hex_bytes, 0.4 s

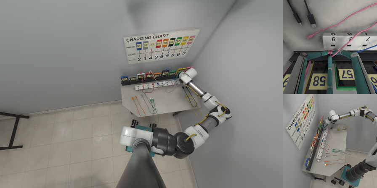R 392 1033 589, -6 92 39, -93 -20 32, 14, tips 0 -14 199, 13 8 199, -9 6 198. Base. Camera 1080, 0 93 36, 100 1 0

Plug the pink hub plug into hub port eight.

800800800800800800E558007CE80382481C7FF7E380F801800800800
